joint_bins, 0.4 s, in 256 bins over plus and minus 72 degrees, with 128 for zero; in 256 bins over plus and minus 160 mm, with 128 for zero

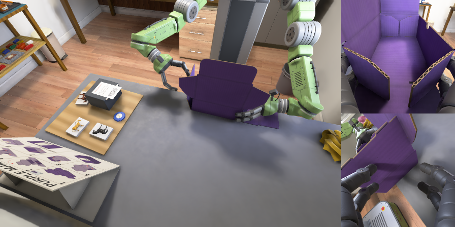R joints 26 -4 64 31 102 -121 70, 560 -187 102, 26 83 -49, 74 -50 -45, 69, tips 18 -42 146, 18 43 147, -18 43 146, -18 -43 146. L joints 15 25 24 20 114 -121 17, 559 80 36, 1 -97 -22, -100 -1 0, 126, tips 18 74 142, 18 -77 144, -18 -76 144, -18 75 145. Torso joints 668. Base. Camera 1114 -32 645, -55 -22 -81, -31 95 -4

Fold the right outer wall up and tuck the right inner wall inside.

120 130 137 112 127 126 172 131 128 128 128 128 128 128 128 128 128 128 128 128 128 129 127 127 128 128 128 243 128 128 128 128 128 127 128 128 128 128 128 128 128 128 128 128
